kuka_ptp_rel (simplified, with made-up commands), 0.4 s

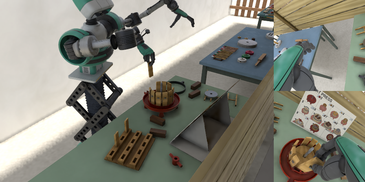R joints 107 1 -98 111 71 -103 139, 348 93 1056, 7 7 -100, 87 -49 2, 5, tips 16 35 124, 24 56 125, 7 55 125, -10 43 56, -22 42 51. L joints 56 75 -23 101 64 -92 33, 484 456 1193, -1 0 -100, -94 -34 1, 96, tips 15 32 111, 21 -125 111, 4 -125 113, -12 -126 108, -30 -122 88. Torso joints 323. Base. Camera 733 -1250 1695, -29 81 -52, 95 32 -3

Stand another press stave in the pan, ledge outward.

R: PTP_REL {A1 -1.13, A2 -0.03, A3 -1.41, A4 0.35, A5 -1.38, A6 0.74, A7 0.89}
R: GRIP(0.0)
L: PTP_REL {A1 0.14, A2 -0.09, A3 -0.03, A4 0.21, A5 -0.10, A6 -0.21, A7 0.16}
